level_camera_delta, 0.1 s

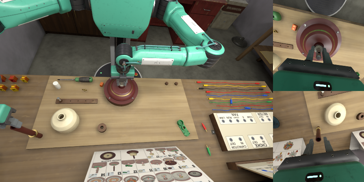R -362 482 111, 0 100 -1, 100 0 7, 36. L 4 582 380, 0 100 -1, 100 0 9, 28. Base. Camera 694, 13 86 50, 99 -15 0

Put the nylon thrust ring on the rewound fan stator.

R500500500 L500503500500500500495 B500500500
